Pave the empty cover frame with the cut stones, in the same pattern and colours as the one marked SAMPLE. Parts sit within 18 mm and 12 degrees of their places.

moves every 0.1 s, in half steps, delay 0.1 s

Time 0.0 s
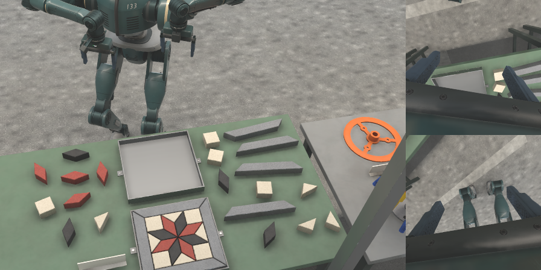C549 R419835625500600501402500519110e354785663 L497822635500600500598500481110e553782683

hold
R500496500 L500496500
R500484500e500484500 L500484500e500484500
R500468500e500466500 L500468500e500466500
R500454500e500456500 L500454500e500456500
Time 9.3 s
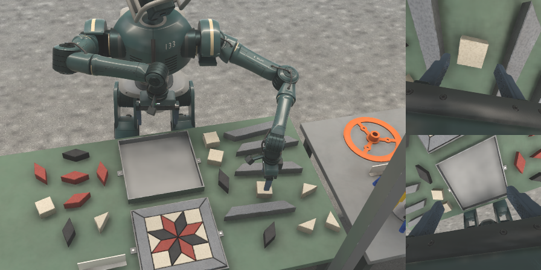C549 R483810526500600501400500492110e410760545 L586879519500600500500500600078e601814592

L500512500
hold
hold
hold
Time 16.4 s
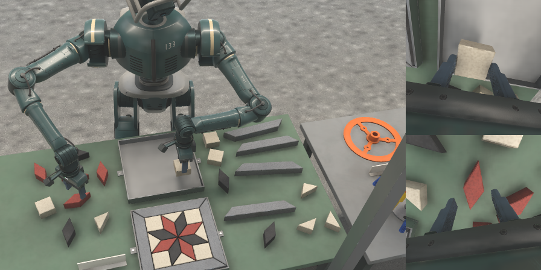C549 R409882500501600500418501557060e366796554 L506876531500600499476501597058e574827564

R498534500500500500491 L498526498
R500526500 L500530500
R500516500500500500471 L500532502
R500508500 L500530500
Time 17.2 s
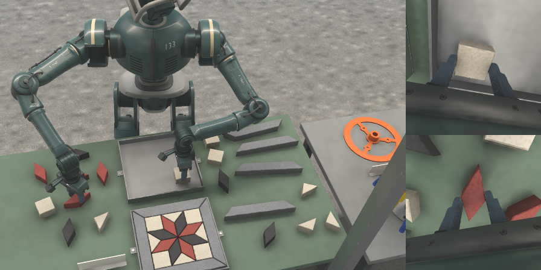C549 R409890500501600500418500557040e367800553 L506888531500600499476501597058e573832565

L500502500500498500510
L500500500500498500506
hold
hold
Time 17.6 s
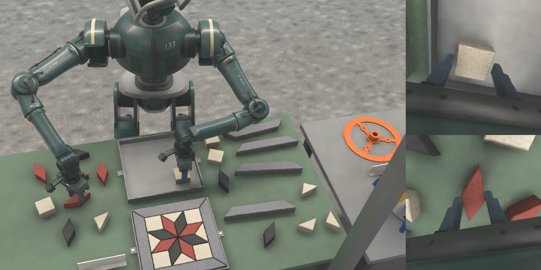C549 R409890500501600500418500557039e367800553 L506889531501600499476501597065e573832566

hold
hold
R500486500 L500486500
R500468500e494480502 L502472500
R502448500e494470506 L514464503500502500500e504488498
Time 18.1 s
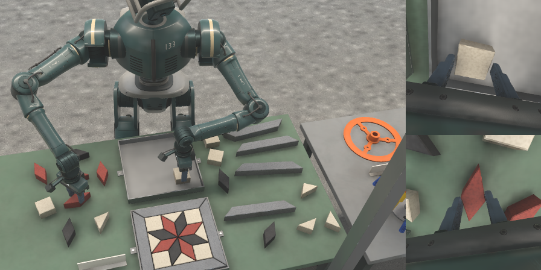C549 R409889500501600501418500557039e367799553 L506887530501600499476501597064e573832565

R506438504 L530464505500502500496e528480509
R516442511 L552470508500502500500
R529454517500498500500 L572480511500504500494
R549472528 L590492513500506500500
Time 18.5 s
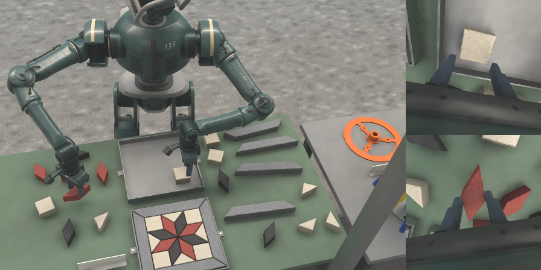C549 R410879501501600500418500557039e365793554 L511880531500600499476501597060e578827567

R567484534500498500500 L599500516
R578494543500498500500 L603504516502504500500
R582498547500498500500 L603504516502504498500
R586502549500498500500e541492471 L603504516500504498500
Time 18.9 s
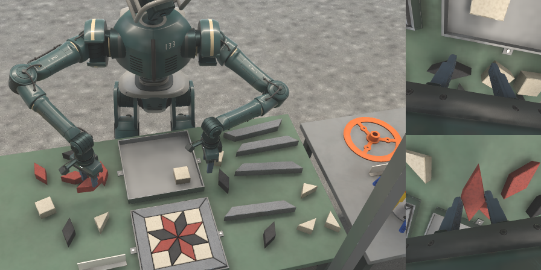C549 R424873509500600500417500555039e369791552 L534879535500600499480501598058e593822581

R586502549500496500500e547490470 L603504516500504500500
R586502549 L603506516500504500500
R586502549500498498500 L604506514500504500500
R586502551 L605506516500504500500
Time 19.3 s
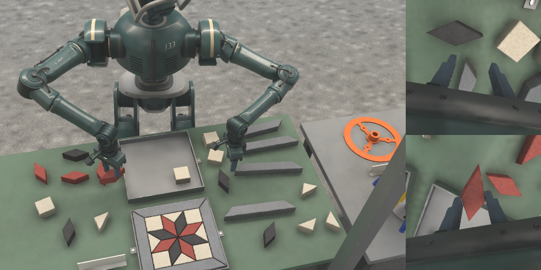C549 R443874520500600500416500554039e378789546 L557880538500600499483501599058e603815597

R584502549500498498500 L601506516500504498500
R582502547 L598504514500504498500
R572502543502498500500 L590504513500504500500
R563502536502496500500e557498484 L576504511500504500500
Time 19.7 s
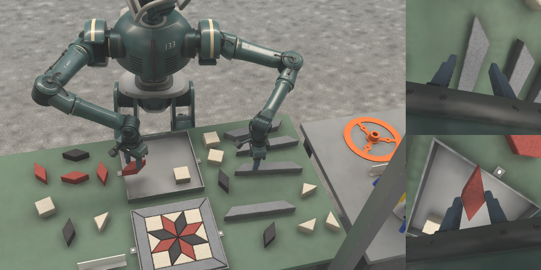C549 R461875530500600500415501553039e392791539 L579881542501600499487501599058e607808609

R549502528 L558504508
R531500517 L538502505500502498500
R518500511 L522502505
L508502502502502500500
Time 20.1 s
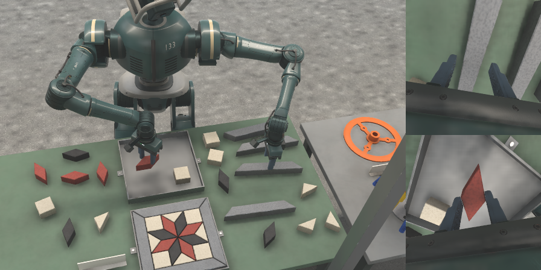C549 R472875537500600501414500551039e403791537 L593882544501600499489501599058e608806615

hold
R500498500 L498500500500500500500
hold
L500502500
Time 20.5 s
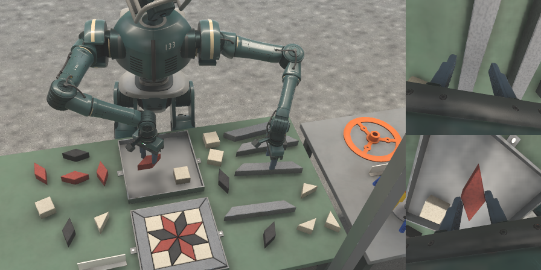C549 R473875537500600501414500551039e403791537 L594882544501600500490500599058e608806615

R498498500 L500512500
R496500498500498500500 L500522500
R496508498 L500526500
R496516498 L500526500500500500491
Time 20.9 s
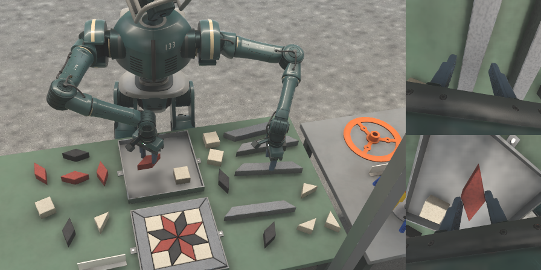C549 R473875537500600501414500551039e403791537 L594885544501600500489500599058e608806614

R498522500500500502500 L500522500
R500526500 L500514500498500500472
R500532500 L500506500
R500534500 L498502500500500500500
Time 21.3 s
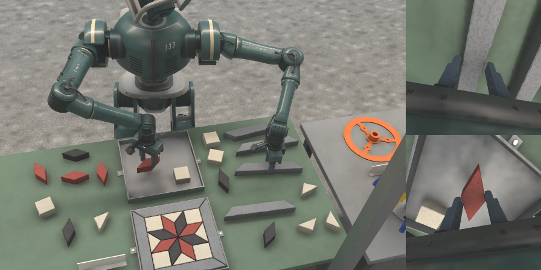C549 R472880537500600501414499551039e404794536 L594889544501600500489500599040e607808613

R500530500
R500524500
R500516500
R500510500
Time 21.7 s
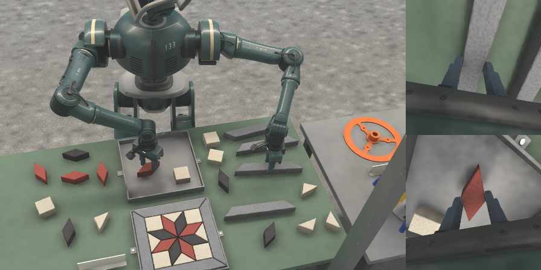C549 R472887537500600501414499551039e405798536 L594889544501600499489501599038e607808613

hold
R500500500500500500510
R500500500500500500507
hold
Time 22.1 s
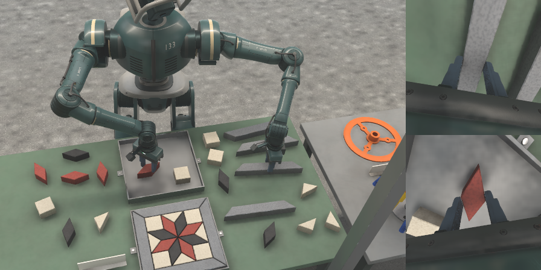C549 R472888537500600501414499551040e405799536 L594889544501600499489501599038e607808613

hold
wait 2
R500486500 L500486500
R498472500500502500504 L498468500
R486464499500508500500 L498444496
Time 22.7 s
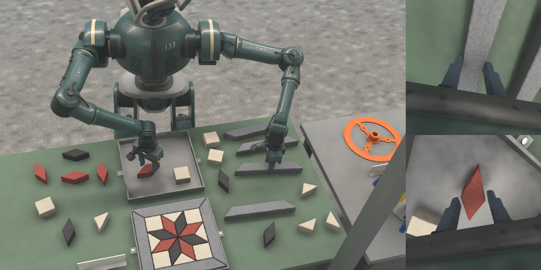C549 R472887537499600501414499551046e405799536 L594889544500600500490500599038e607808613

R472464499500518500508 L492430498
R450472496500528500500 L480434493
R430482497500536500504 L462450489498498500500
R414492495500538500500e421482525 L439468482500496500500e497504472
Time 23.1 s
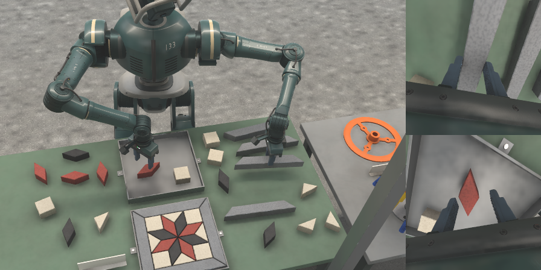C549 R466880537500600501421499561056e398794538 L591877544500600500489500599038e608805615

R404498495500538500500e417486533 L419480475500496500500e494512456
R402502492500538500500e414496541 L405490473
R400504494500538500500e414502549 L399496472500498500500
R400504494500538500500e418500555 L395496470500496502500
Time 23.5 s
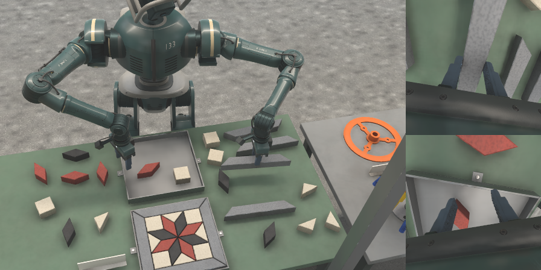C549 R446879535500600501443499582060e379791545 L575873538501600500487500599038e606808606

R400504494502538500500e424502559 L393496468
R400504494502538500500e426502565 L391496470498498500500
R402504494500538502500e429512569 L395498470498496500500
R402504494500538502500e435522574 L393498470500496502500
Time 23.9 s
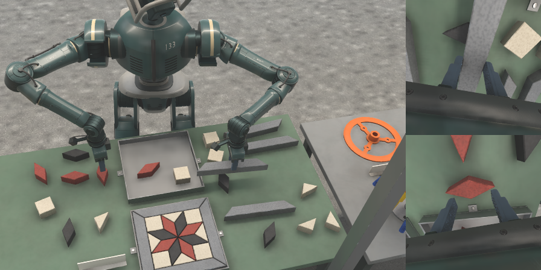C549 R424880534501600501469499595060e361792558 L552874532501600500484501599038e599816589

R400504492500538502500 L393498468500496502500
R400504492500538500500 L395498470
R400504494500538500500 L395496470500498500500
R402504494500538500500 L397496470500496500500
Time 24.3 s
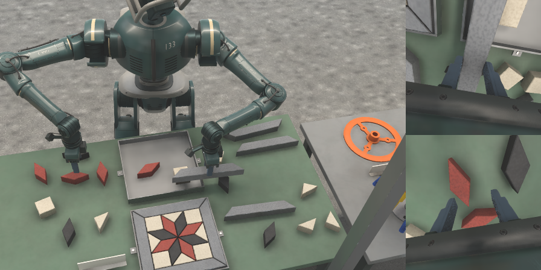C549 R403881532501600501498499600060e349796575 L528875525501600500481500598038e586822572

R402506494500538502500 L395498470
R408506495500538502500 L401498472498496500500
R416504495500536500500 L409496475
R430502495498534500500 L425496479500498502500
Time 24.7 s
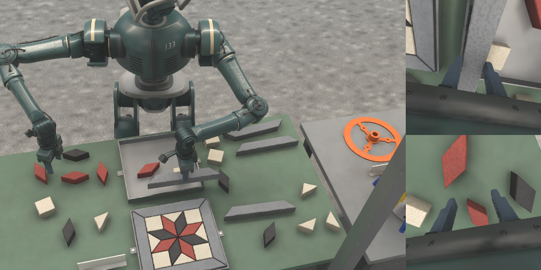C549 R382882531501600501527499596060e343798588 L505875518502600500478500598038e568825559

R446502498498530500500 L443496484500496502500
R464502499500522500500 L462496489
R480500499500514502500 L478496493
R492500500500508502500
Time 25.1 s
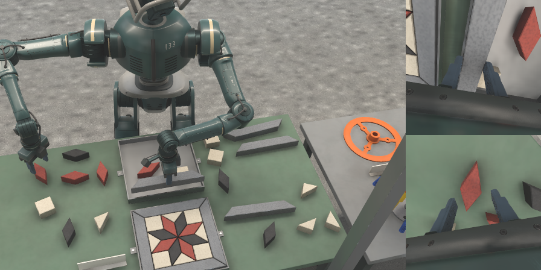C549 R369883530502600500547499588060e341799594 L492875514501600500476500597038e556825553

L498494500
hold
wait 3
L498494502
hold
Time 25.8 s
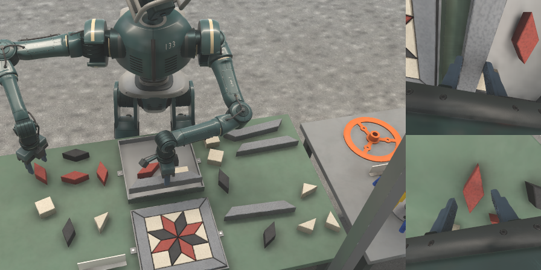C549 R368883530501600500550499586060e341799594 L491876514501600500476500597038e555825553

hold
hold
R500510500 L502502500500498498500
R502522498 L502510500
R502530498 L500518500
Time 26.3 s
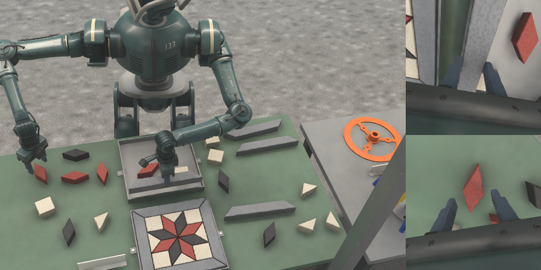C549 R368883530501600500550499586060e341799594 L491876514502600500475501597038e554825553

R500528500500500500491 L500522500
R500520502 L502526500
R500512500500500500473 L502528500
R500506500 L502524500
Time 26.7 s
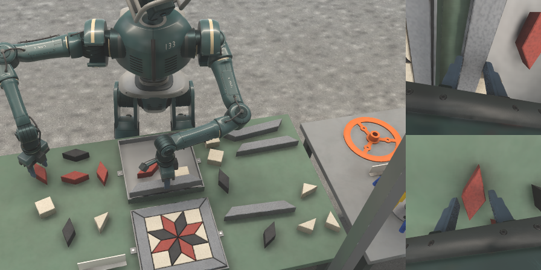C549 R369889530501600501551499586051e342799591 L491882514502600500475500597038e554828554

L504520500
L502512500
L502504500
hold
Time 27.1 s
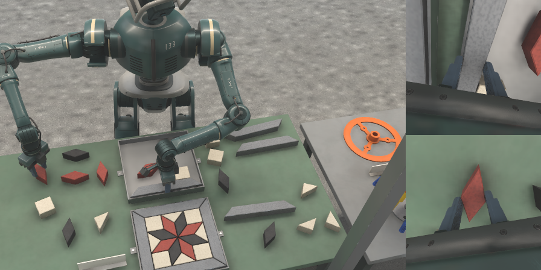C549 R369890530501600501551499586040e342800590 L492888514502600500475500597038e554830555

L500500500500500500510
L500500500500500500506
hold
hold
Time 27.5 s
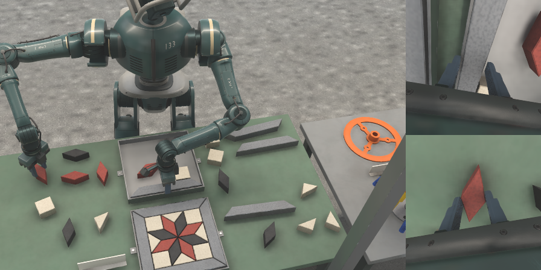C549 R369890530501600501551499586039e342800590 L492888514501600500475501597044e554830555

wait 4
L500502500
hold
hold
hold
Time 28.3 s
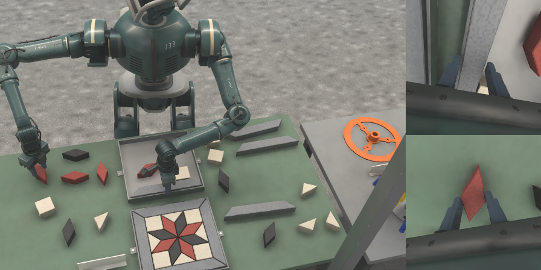C549 R369890530501600501551499586039e342800590 L492888514502600500475501597044e554830555

R500486500 L500486500
R500468500 L502472502500500500505
R504450500 L512462508
R508438504 L525462517500498500506
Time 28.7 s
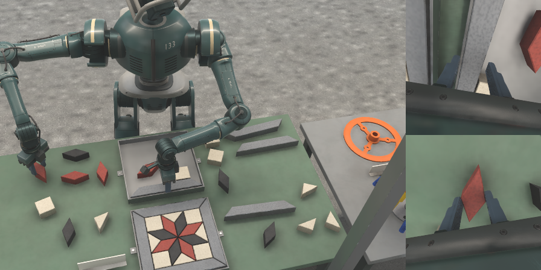C549 R368887530501600501551499586039e342799592 L492886514502600500475501597047e554829554

R520442507 L543470528
R534456509 L561480540500498500505
R556472512 L574490551
R575484517 L584498557502498500500
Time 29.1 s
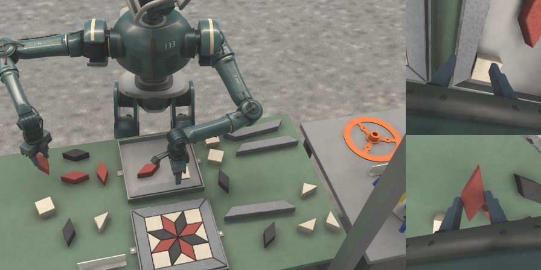C549 R374875531501600501551499586039e341798595 L503879521501600499474501596058e565827558

R589494523 L586504559502498500500
R593498523 L584504561500498500500
R595502523 L582502563500498500500
R599502526 L584502565502496500500
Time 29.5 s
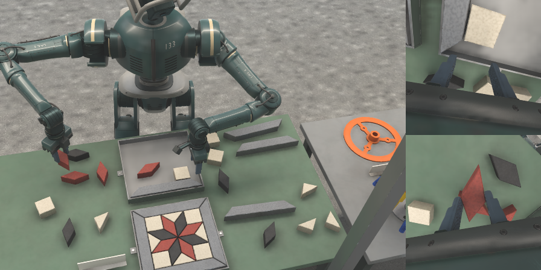C549 R394874536500600501551499586039e343798589 L522879534501600499472501596058e584825571

R599500526 L582504565
R599500526 L582504567
R597502524502500500500 L580504567500498500500
R599502526 L578504569
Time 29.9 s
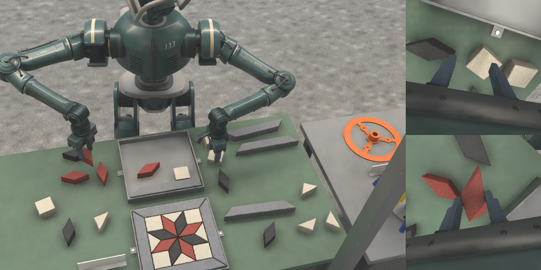C549 R415874542500600501550499586039e349798575 L540880549501600499471501596058e599819590

R599500524 L577504571502498500500
R597500526 L577504571502496498500
R597502526 L575504573
R597502524e597476423 L573504573500498500500e508458554
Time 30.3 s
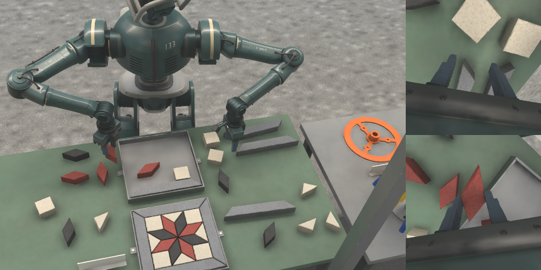C549 R437875548499600502550499586039e363800557 L557881565502600500468501595058e607807613

R597502524e605476430 L571504575
R595500523e602498446 L573504577498498502500e486412598
R591502525 L569502575500496502500
R583502521 L560504566
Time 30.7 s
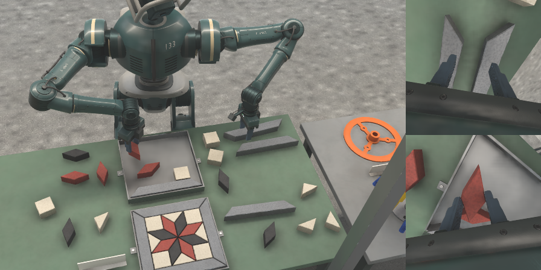C549 R456875552499600502550499586039e385798542 L571882580502600500467501595058e607790634

R569500517 L550504556500498500500
R554500514 L538502543500498498500
R536500509 L525502531
R520500505 L513502516500498500500
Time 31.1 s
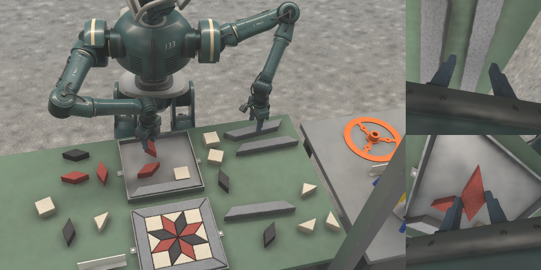C549 R473876557499600501550499586039e402801537 L583882593502600500466501594058e602778646

R510500502 L506500508
hold
L500500500
hold
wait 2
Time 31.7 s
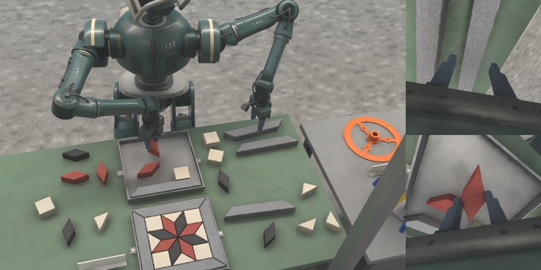C549 R474876557499600501550499586039e405802536 L584883595501600500465501594058e601776647

R500506498 L500512500
R500516498 L500524500
R500522498 L502528500
R500524500 L500528500500500500491
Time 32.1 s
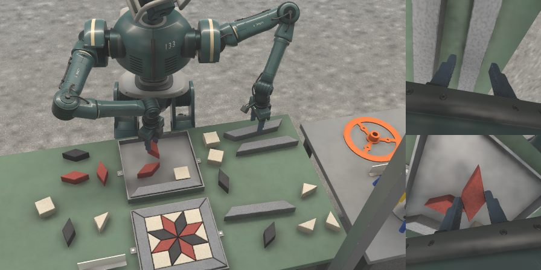C549 R474879557499600501550499586039e405803536 L585886595501600500465501594058e602778646

R500530500 L500522500
R500534500 L500514500500500500470
R500530498 L500506500
R500524500
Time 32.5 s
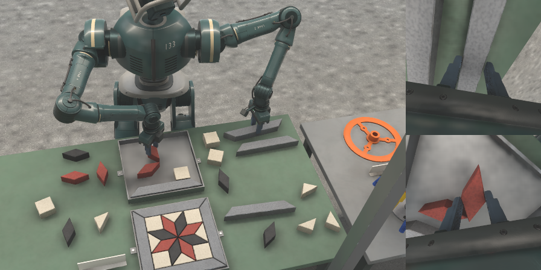C549 R474885556499600501550499586039e406807536 L585890595501600500465501594040e603781643

R500514498e502504500
R500508500e506500500
Re504500500
R500502500500500500510
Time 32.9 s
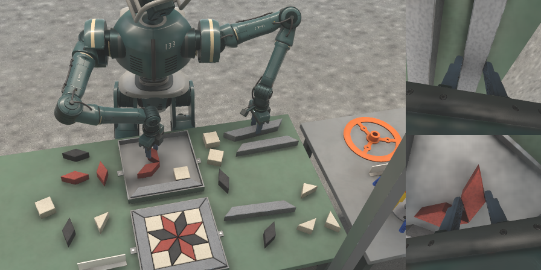C549 R474889556499600501551499586039e406809537 L585890594502600499465501594038e603781643

R500502500500500500507
hold
hold
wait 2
R500486500 L500486502
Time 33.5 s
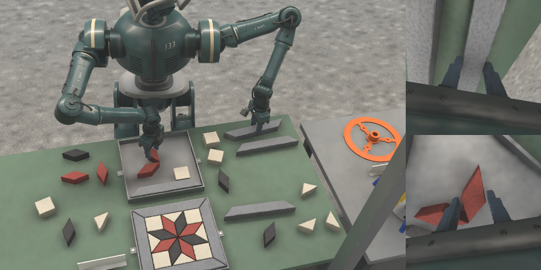C549 R474889556499600501551499586046e406809537 L585890594502600499465501594038e603781643

R498472500500500500510 L500468500
R490462494500504500500 L498448496
R479462485500506500518 L494432492
R463470477500508500500 L483436479
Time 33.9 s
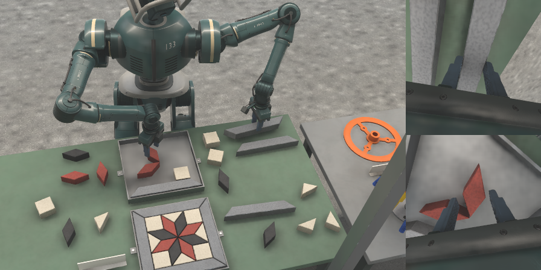C549 R474884556499600501552499586057e405806536 L585885595501600500465501594038e601777646

R447480464500510500512 L473450465500502500500e500510500
R436492456500510500500 L456470448e519540473
R430498451500510500500 L440482434498502500500e532560447
R428502451500510500500 L431490427498504500500
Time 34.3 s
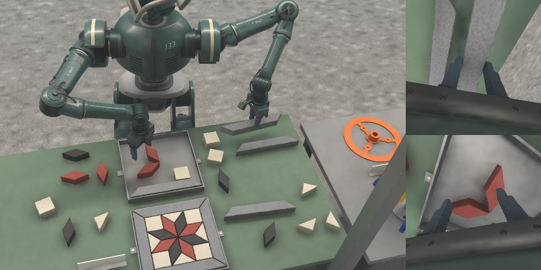C549 R463879548500600501557499582077e392801539 L578874587501600500465500594038e602779646

R428504449500510500500 L425496429
R426502449500510500500 L418498433
R426502449500510500500 L416496439500502500500
R428502451500510500500 L416496449500504502500
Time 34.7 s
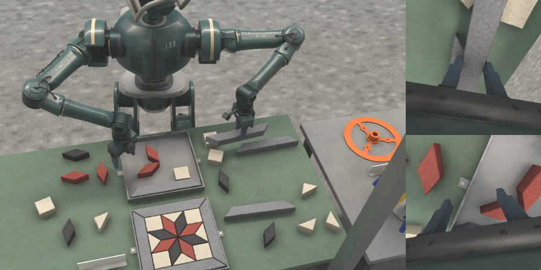C549 R447879537500600501564499577077e376800546 L562874572502600500467501594038e608797626

R426502449500510500500e457490530 L414498457498504502500
R426502449498510500500 L413498465498504500500
R426502449498510500500 L411496471
R428502451500512500500 L411496479500504502500
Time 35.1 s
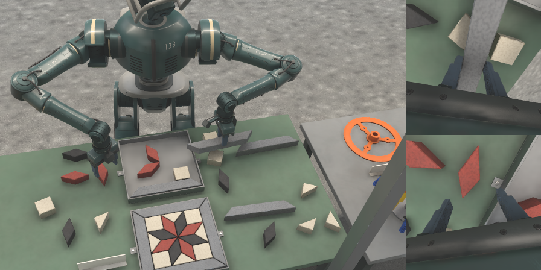C549 R431880526501600501569499572077e366798554 L543874562502600500469501595038e604815603

R428504449500512500500 L408498487
R428504451500510500500 L408498497
R428504451500510502500 L406498503500504502500e431540421
R428504451500510502500 L406498511e425536427
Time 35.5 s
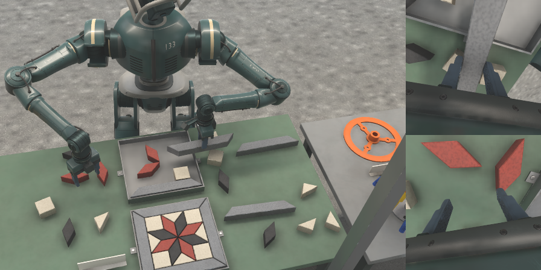C549 R415881515501600501575498566077e360799559 L523875558502600500471501596038e592827584

R426502449498510500500 L401498516e417526425
R426502449498510500500 L401498526500502500500e413510423
R428504451498510500500 L403498532500504500500e409496425
R434504454500510500500 L405498539e404486430
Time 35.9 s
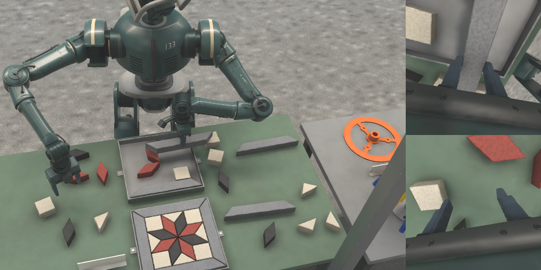C549 R399881504501600501580499560077e358799561 L501876562502600500472501596038e574833567

R437504458500510500500 L412498541500504502500e406488445
R449502464498510500500 L429496537e419490461
R459502472498510502500 L443496532e431484469
R475500483500506502500 L463496521500502500500e453486480
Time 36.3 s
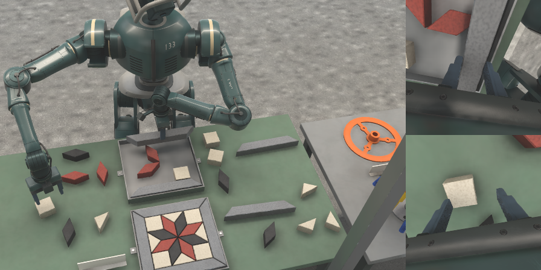C549 R385882494502600500584498554077e360801560 L482876570502600499475502597038e554831555

R486500489 L480496513e470496491
R494500494500502500500 L490494508e486500495
Le496498498
hold
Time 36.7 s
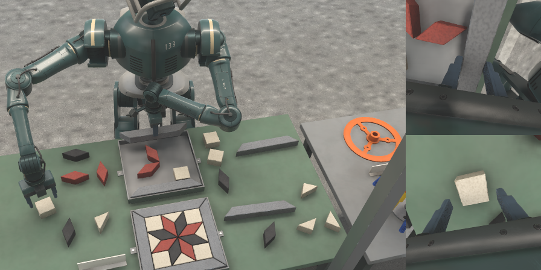C549 R381882491501600501586499551077e361802559 L476876573502600499476502597038e547830552

hold
hold
hold
R500512500 L500504498
R500524500 L500512498
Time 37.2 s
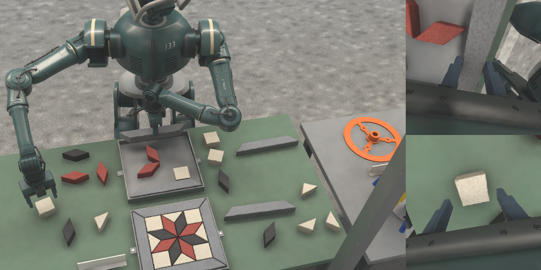C549 R381882491501600501586499551077e361802559 L476876573502600499476502597038e547830552

R500528500 L500518498
R500526500498500500491 L500522500
R500522500 L500526502
R500514500500500500470 L500528504
